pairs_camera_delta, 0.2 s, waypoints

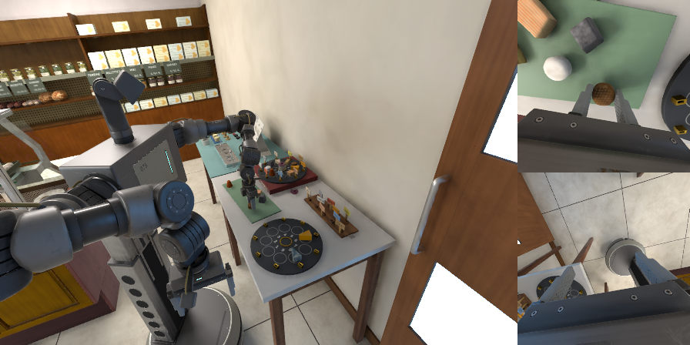R -122 300 557, 10 86 50, -93 25 -25, 110. L -37 170 1244, 10 86 50, 39 43 -82, 38. Base. Camera 1667, -9 -86 -50

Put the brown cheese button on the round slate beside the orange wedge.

R: position x=+0 y=+0 z=+0 rotation rx=+0.2 ry=-0.1 rz=-0.1 | L: position x=+129 y=+21 z=-113 rotation rx=+0.0 ry=+0.4 rz=+0.2 grip=-2 | base forward=-1 left=+0 turn_left=+0.0
